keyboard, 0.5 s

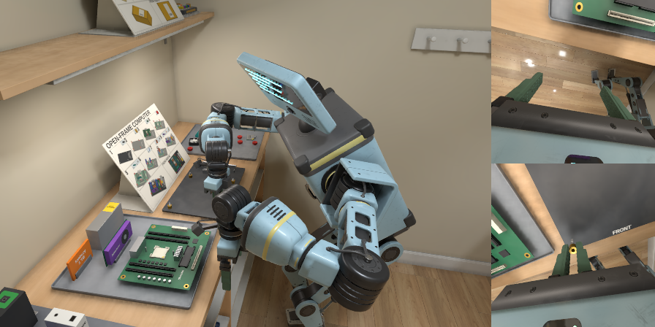R -85 722 980, 0 100 1, 35 -1 94, 14. L -22 681 641, 1 100 0, 21 0 98, 110. Base. Camera 786, 1 50 87, 100 -2 0

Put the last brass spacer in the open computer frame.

R> f7 s2 x13
